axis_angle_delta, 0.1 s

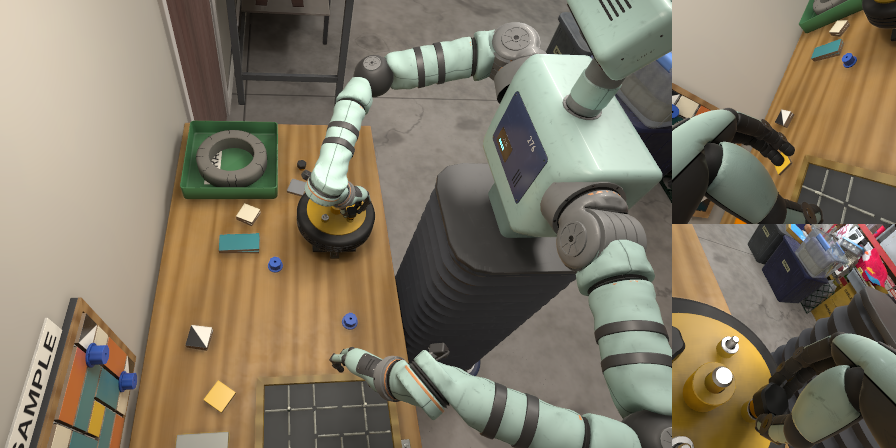R 362 -48 1008, 0 0 -100, -88 -47 0, 23, tips 12 22 104, 20 58 105, 5 57 105. L 399 377 1103, 0 0 -100, -83 56 1, 47, tips 13 -9 105, 20 -69 106, 6 -69 105. Base. Camera 522 587 1898, -11 -55 -83, -99 6 9

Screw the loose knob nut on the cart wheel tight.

right position: 0.1 -0.1 0.0; rotation: 0.00 -0.02 -1.00 26.5; gripper: 0.7; thumb: 0.1 1.1 -0.3; index: -0.1 -0.6 -0.2; middle: 0.0 -0.5 -0.2
left position: 0.0 -0.1 0.0; rotation: 1.00 0.06 0.05 0.1; gripper: 4.7; thumb: 0.0 0.0 0.0; index: 0.0 0.0 0.0; middle: 0.0 0.1 0.0
base: 0.0 0.0 0.0
